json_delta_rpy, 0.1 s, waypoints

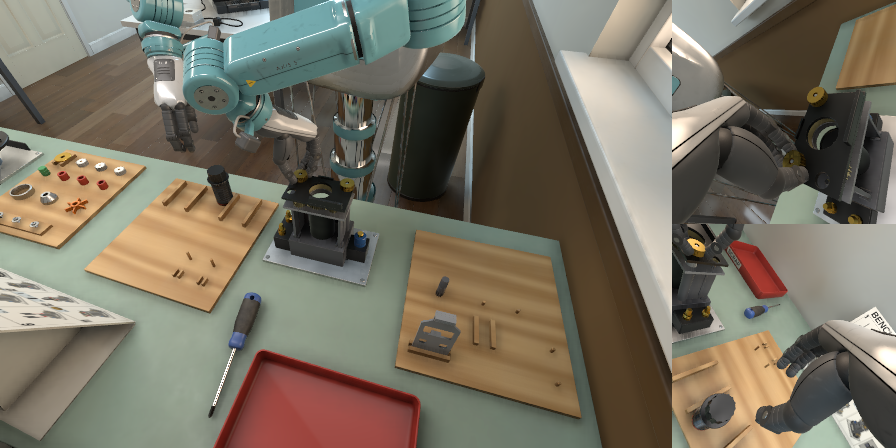R 434 -144 203, 0 1 -100, 82 58 1, 50, tips 15 14 124, 21 80 126, 4 79 125. L 403 89 184, -1 0 -100, 91 -42 -1, 13, tips 20 -30 124, 21 -62 126, 4 -53 125. Base. Camera 785 376 567, -59 -33 -74, -49 87 1

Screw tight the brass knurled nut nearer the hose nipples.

{"right": {"position": {"x": -0.1, "y": 0.0, "z": 0.4}, "rotation": {"roll": 0.0, "pitch": 0.0, "yaw": -0.2}, "grip": 0.53, "thumb": {"thumb_x": 0.0, "thumb_y": -0.4, "thumb_z": 0.0}, "index": {"index_x": 0.0, "index_y": 0.0, "index_z": -0.4}, "middle": {"middle_x": -0.5, "middle_y": 0.1, "middle_z": 0.1}}, "left": {"position": {"x": 0.3, "y": 0.4, "z": 1.0}, "rotation": {"roll": -0.1, "pitch": -0.1, "yaw": -0.4}, "grip": 0.16, "thumb": {"thumb_x": 0.6, "thumb_y": 1.6, "thumb_z": 0.2}, "index": {"index_x": 0.4, "index_y": -1.0, "index_z": 0.0}, "middle": {"middle_x": -0.1, "middle_y": -1.0, "middle_z": 0.0}}, "base": {"forward": -0.2, "left": -0.1, "turn_left": 0.0}}
